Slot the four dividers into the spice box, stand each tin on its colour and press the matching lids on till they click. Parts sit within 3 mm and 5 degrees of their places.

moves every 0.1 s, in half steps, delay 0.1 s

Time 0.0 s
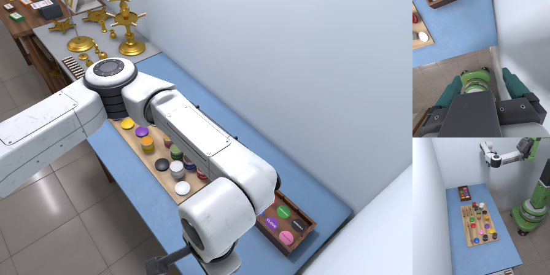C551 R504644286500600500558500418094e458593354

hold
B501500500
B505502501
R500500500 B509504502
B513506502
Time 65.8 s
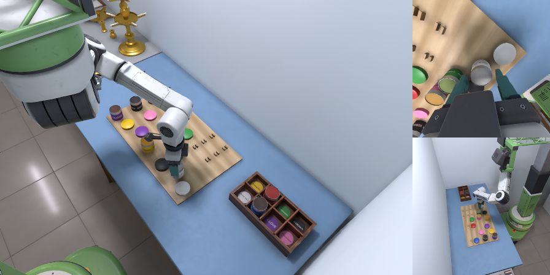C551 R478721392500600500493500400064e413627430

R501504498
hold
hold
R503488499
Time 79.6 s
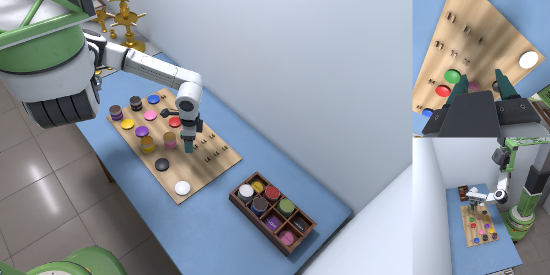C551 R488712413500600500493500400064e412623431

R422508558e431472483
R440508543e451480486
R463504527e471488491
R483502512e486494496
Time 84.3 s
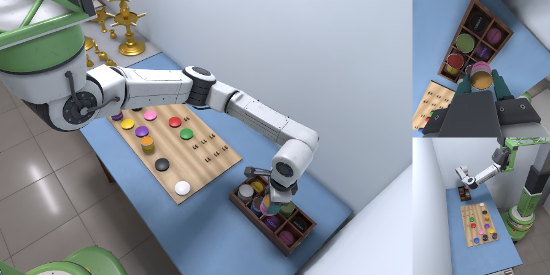C551 R554698345499600500493500400049e498633401

R566518436
R543526461
R521528483
R508518497499500497500
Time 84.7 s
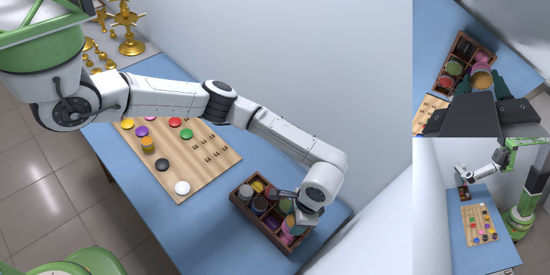C551 R569701330499600500493500400049e510632386

hold
hold
hold
R499514502
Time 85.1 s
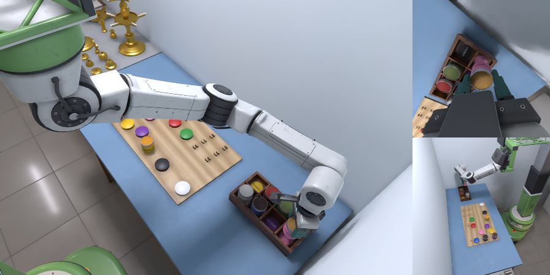C551 R570704329500600500493500400049e509633384

R499530502
R500542500
R500544500
R500546500
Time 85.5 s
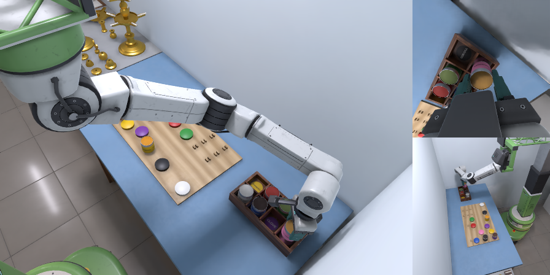C551 R571710329500600500493500400049e509636383

R497544501
R498532499
R500516500500500500515
Re505494498
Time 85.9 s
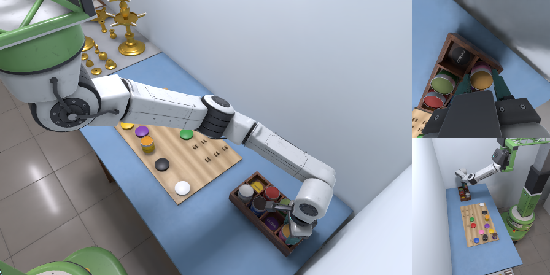C551 R570718330500600500493500400049e508639380

R500500500
hold
hold
hold
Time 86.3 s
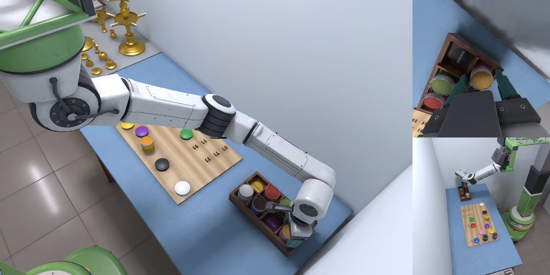C551 R570719330500600500493500400064e508639380

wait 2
R500486500
R500468500
R499440502
R491424505
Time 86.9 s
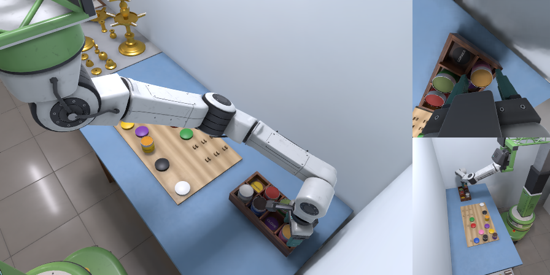C551 R570717330500600500493500400064e508638381

R464438525
R436464547e458498575
R417490563e438508584
R411504567e427514580
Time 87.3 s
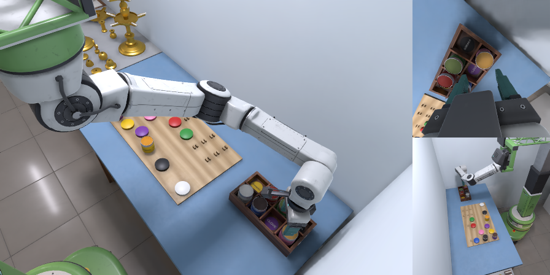C551 R566704333500600500493500400064e504635392

R409510566e421516573
R409510566
R409508566
R409510566
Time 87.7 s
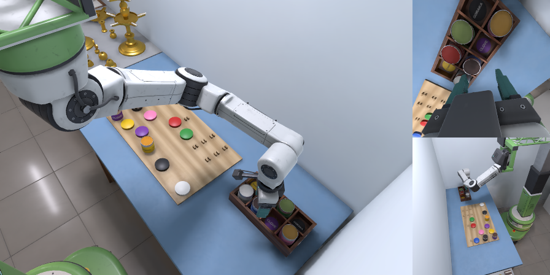C551 R547704347501600500493500400064e487638408

R409510566e407498556
R409510566e406490553
R409508566e402488549
R410508564e398486543
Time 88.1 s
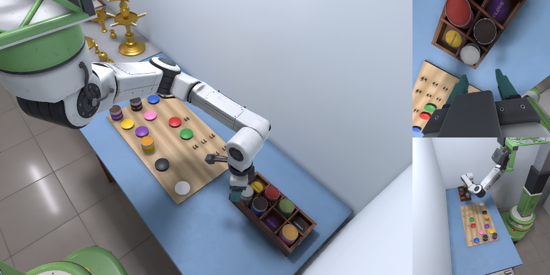C551 R528706361501600500493500400064e467638421

R410508564e396480537
R412508565e394474532
R411508567e391470526
R411508567e391464520
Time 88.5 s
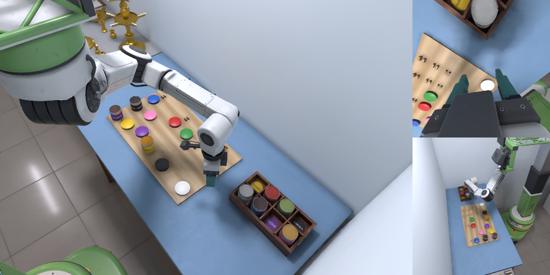C551 R507708376501600500493500400064e444634429

R410508564
R412508565
R412508565
R412506565
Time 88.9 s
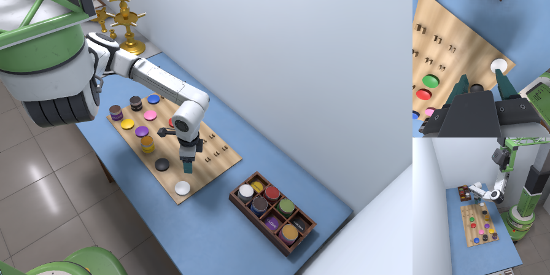C551 R488710390500600500493500400064e420626432

R412506565
R412508565
R412508565e419446480
R412508565e426444478
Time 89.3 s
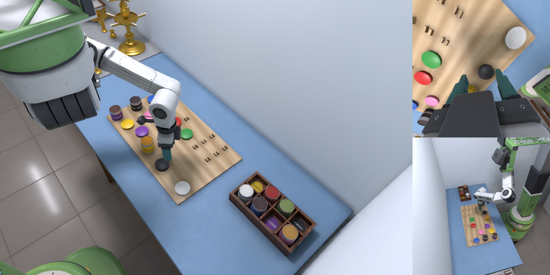C551 R469712404500600500493500400064e399616429

R416506562
R426506554
R445504541
R466504526
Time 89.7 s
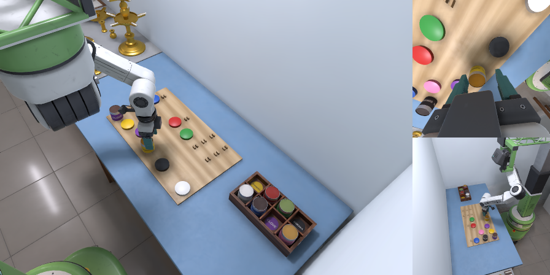C551 R452713417500600500493500400064e385605424

R484502510
R496500505
hold
hold
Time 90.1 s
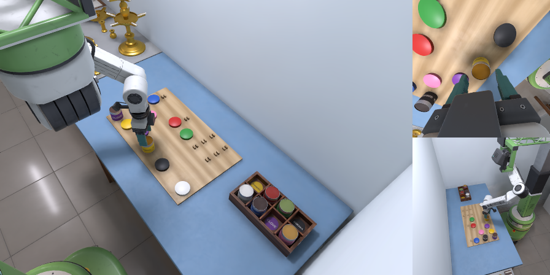C551 R447714420500600500493500400064e382603422

R503514499
R504530500
R503538499
R500536500500500500476e500536491
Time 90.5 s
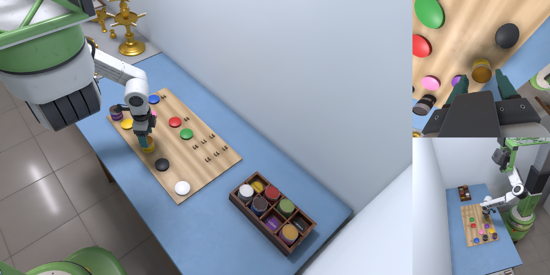C551 R448718421500600500493500400064e383606422

R498526499e496530489
R500514500e496516494
hold
hold
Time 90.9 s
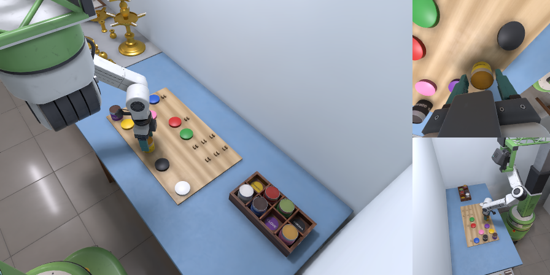C551 R447723421500600500493500400063e383612421

hold
hold
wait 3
R508490497
R519482491
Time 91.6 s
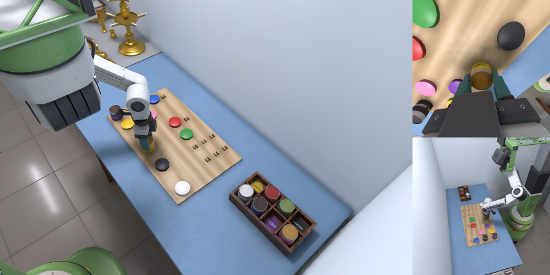C551 R448723421500600500493500400049e383612421

R545476479
R567472470
R586472463
R594474460
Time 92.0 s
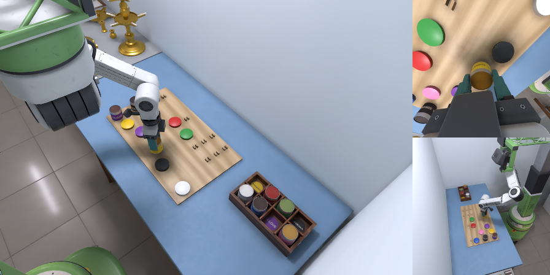C551 R459717416500600500493500400049e388613424

R597478457
R597480457
R596480457
R596480457
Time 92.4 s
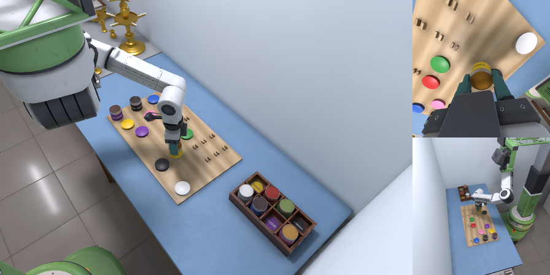C551 R477713408500600500493500400049e405619430

R597480457e604524514
R597480457e606518510
R597480457
R597480459
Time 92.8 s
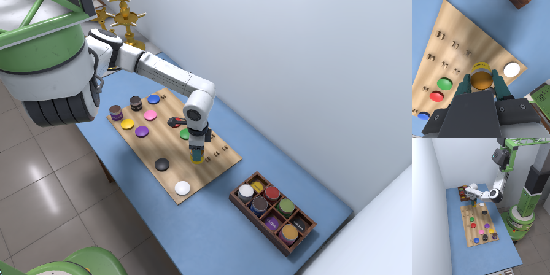C551 R500709398500600500493500400049e426625433

R597480457
R597480457
R597480457e604504481
R597480457e604498476
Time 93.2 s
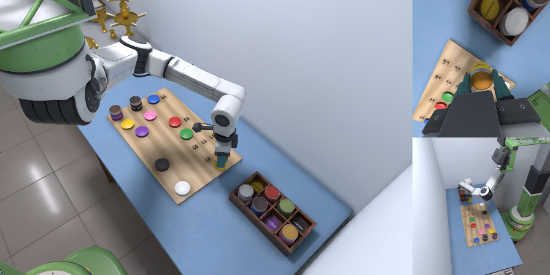C551 R520705389500600499493499400049e448628431

R597482457e600498470
R595486458e596498466
R589492460
R581498465
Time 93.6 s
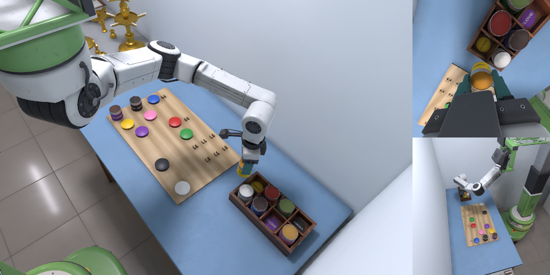C551 R541702380499600499493499400049e470628425

R556506475
R530514488501500498500
R511510496
hold
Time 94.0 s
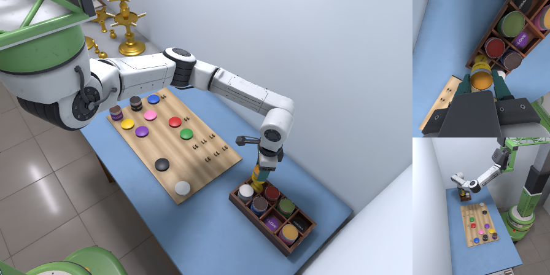C551 R551704376500600500493500400049e482629418

R500498500
hold
R500502500
R500514500
R500530500
R500540500
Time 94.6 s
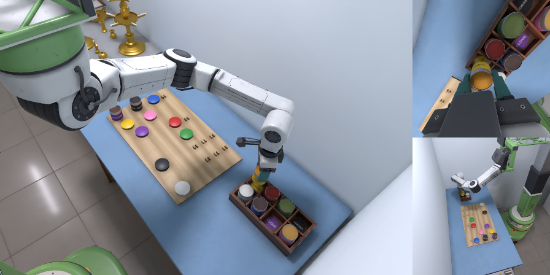C551 R552705375500600500493500400049e482630417

R500544500e501516489
R500546500e501516487
R500544500e501518487
R498532499
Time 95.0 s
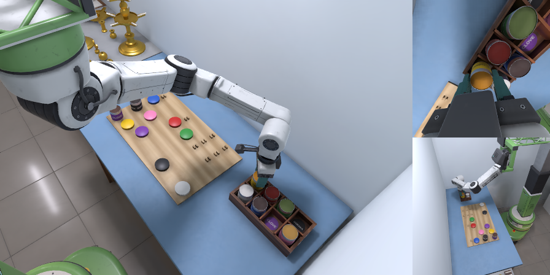C551 R552714376500600500493500400049e482634415

R498516499500500500515
hold
hold
hold
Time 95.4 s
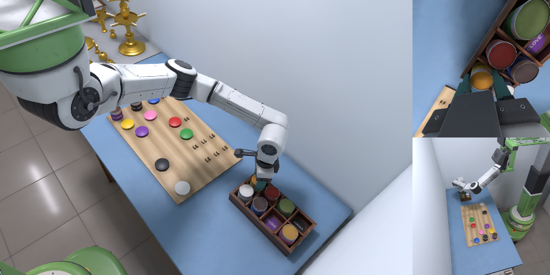C551 R552719375500600500493500400049e482636414

hold
hold
hold
hold
R500486500
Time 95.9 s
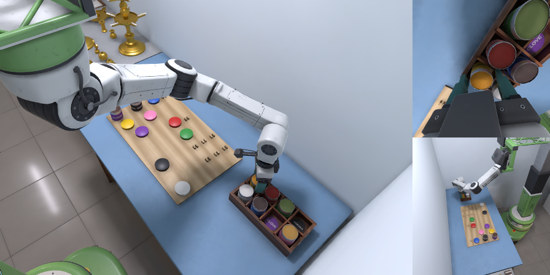C551 R552719375500600500493500400064e482636414

R500466500
R496438503
R489420508
R461438530e463466542
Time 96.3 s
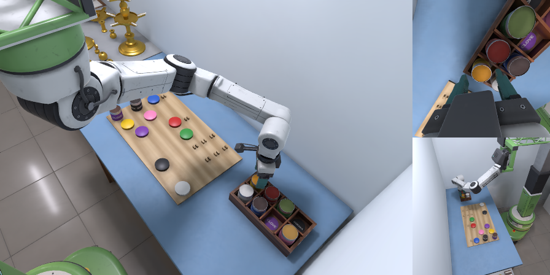C551 R551712376500600500493500400064e482633416

R432470556e430478551
R414494570e405490551
R411504571e400494544
R410508573e399494536
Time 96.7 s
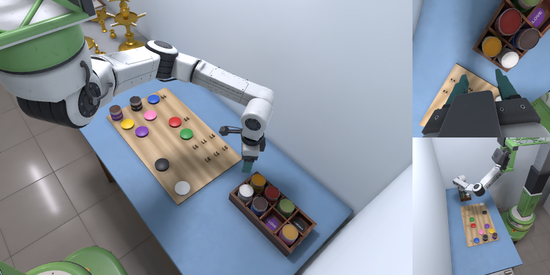C551 R537704388501600500493500400064e468628426

R410508573e397490531
R410508573
R411508571
R411508571
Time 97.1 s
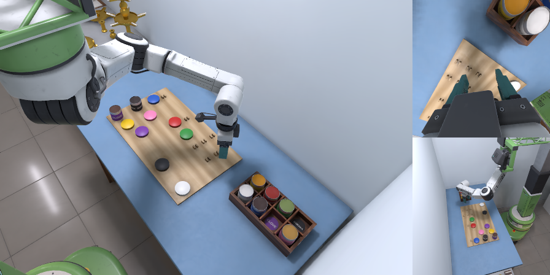C551 R518705403501600500493500400064e446626432

R413506572e402478507
R410508573e406476502
R410508573e407476496
R410508573e409478490
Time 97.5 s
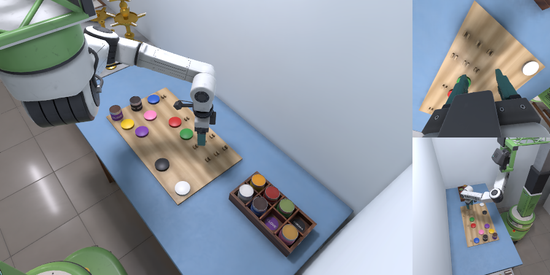C551 R499707418500600500493500400064e424623434

R411506571
R413508572
R413508572
R412508574
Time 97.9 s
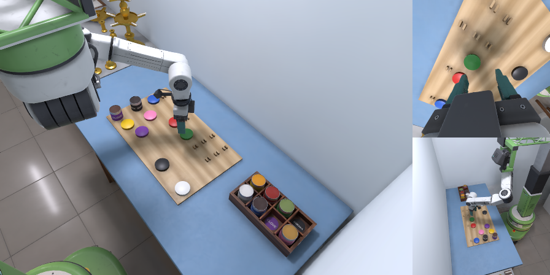C551 R483709432500600500493500400064e406619431

R410506573e440482478
R411508571e448482480
R411508571e453488478
R413508572e458496476
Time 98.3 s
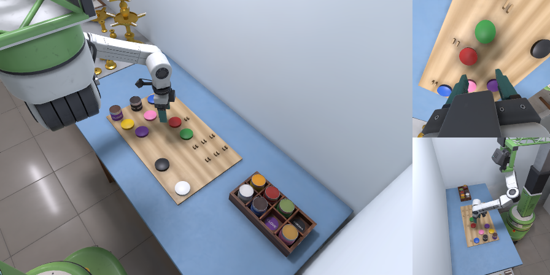C551 R464710447500600500493500400064e392615426

R412506574e466498479
R413508572e473500483
R413508572e480502486
R417506569
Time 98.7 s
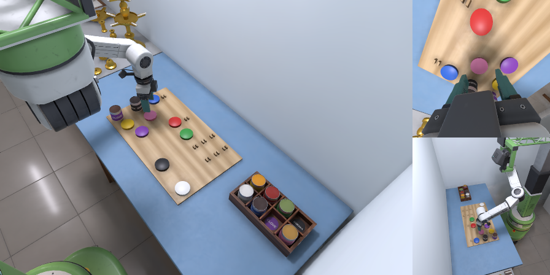C551 R442713465500600500493500400064e385615421

R423506561
R444504544
R465502528
R485500513
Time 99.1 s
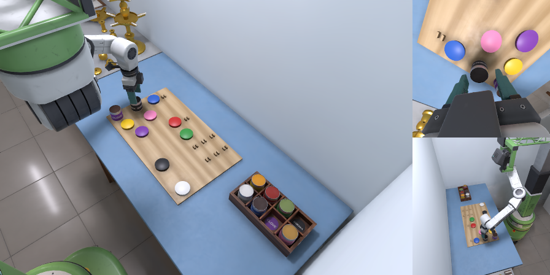C551 R428714476500600500493500400064e382616419

hold
R500500500
R500500500
R500502500
R502514501
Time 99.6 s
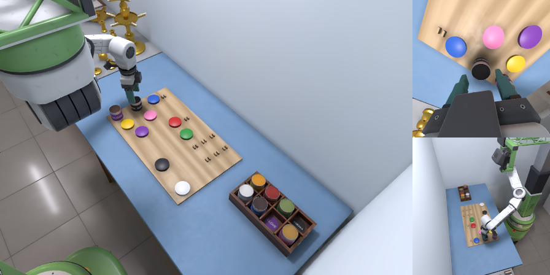C551 R427714477500600500493500400064e382617419

R502530501
R502538501
R500536500500498500477
R500524500e510510502
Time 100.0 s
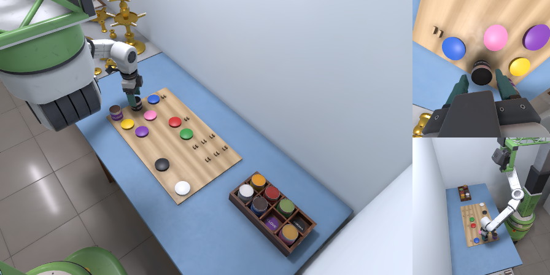C551 R427720477500600500493500400064e384621419

R500512500
hold
hold
hold
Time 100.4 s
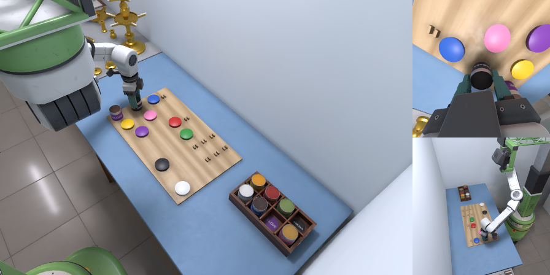C551 R427723477500600500494500400049e386622419

R498500499
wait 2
R504488497
R508474493
R529458476
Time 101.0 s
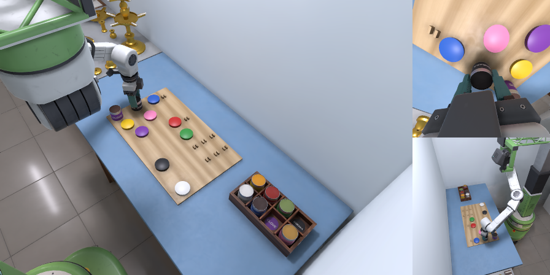C551 R428721477500600500494500400049e385622419

R549452457
R568460441e494466508
R574470431
R581480427
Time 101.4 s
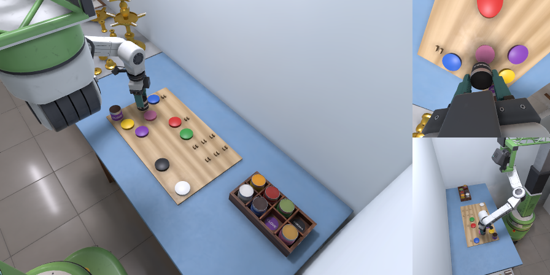C551 R439713467500600501494501400049e383615420

R583486426
R583488426e532496522
R583490426e537496524
R583490426
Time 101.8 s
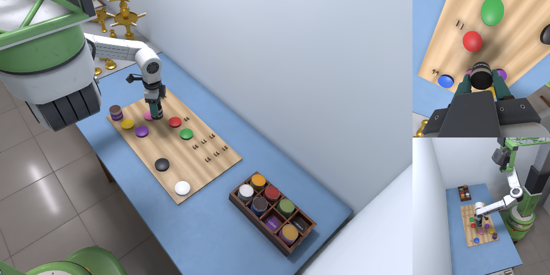C551 R456710452500600500494500400049e387614423

R583490426
R583488426
R583488426
R581490426e569514523
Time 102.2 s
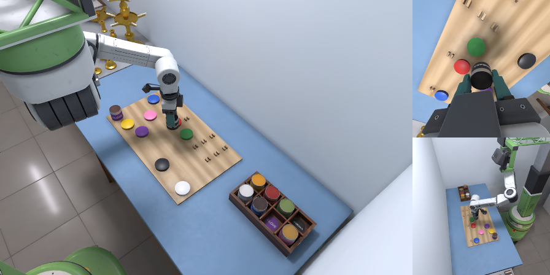C551 R472708438500600500494500400049e397615428

R581490427e576514522
R583490426e579518520
R583490426e584520515
R582488428
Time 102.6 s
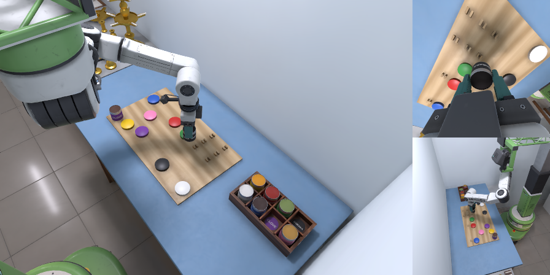C551 R492706421500600500494500400049e412619432

R583488426
R581490426500502500500
R581490426
R582490428e604514491
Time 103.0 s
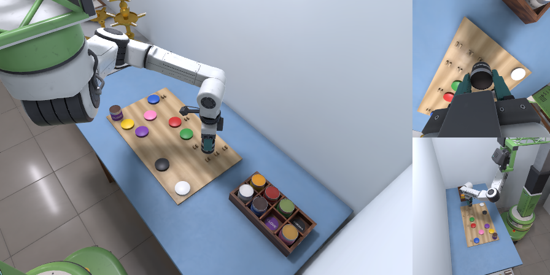C551 R509704405500600500493500400049e432624434

R583490426e604512485
R583488426e603512478
R581488427e602512471
R581490427e600510465
